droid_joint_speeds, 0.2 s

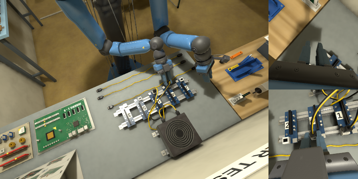R joints -52 12 101 -35 -81 47, 499 113 65, 72 1 -69, 1 -100 -1, 20. L joints 3 15 111 -14 -97 -158, 590 302 107, 45 27 -85, 52 -86 0, 20. Torso joints 665. Base. Camera 762 -170 777, -39 11 -91, 41 91 -7

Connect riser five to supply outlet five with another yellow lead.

[0.00, 0.00, 0.00, 0.00, 0.00, 0.00, 0.68, 0.00, 0.00, 0.00, 0.00, 0.00, 0.00, 0.79, 0.000, 0.000, 0.000, 0.00]
